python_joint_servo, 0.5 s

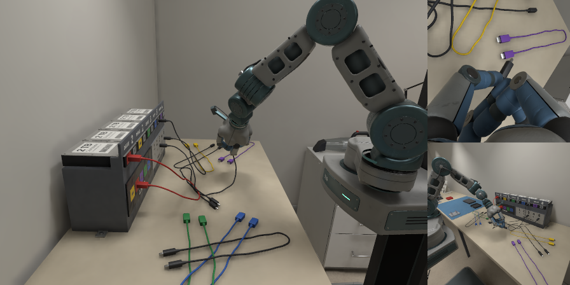R joints -64 93 31 112 34 11 134, 431 -232 103, 2 -65 -76, -100 -4 0, 0, tips 0 -5 155, -23 0 95, 0 9 155, 16 0 125. Torso joints 581. Base. Camera 574 665 434, -9 -94 -33, -100 8 3
arm.servo_j([-1.116, 1.628, 0.536, 1.959, 0.599, 0.192, 2.332])
arm.gripper.move(0.000)
arm.move_thumb(0.000, -0.005, 0.155)
arm.move_index(-0.023, 0.000, 0.095)
arm.move_middle(0.000, 0.009, 0.155)
arm.move_ring(0.016, 0.000, 0.125)
torso.move(0.581)
base.move(0.000, 0.000, 0.000)

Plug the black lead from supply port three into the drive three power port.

arm.servo_j([-1.138, 1.717, 0.399, 2.039, 0.358, 0.065, 1.999])
arm.move_thumb(0.000, 0.010, 0.145)
arm.move_index(-0.024, 0.000, 0.098)
arm.move_middle(0.000, -0.008, 0.143)
arm.move_ring(0.020, 0.000, 0.120)
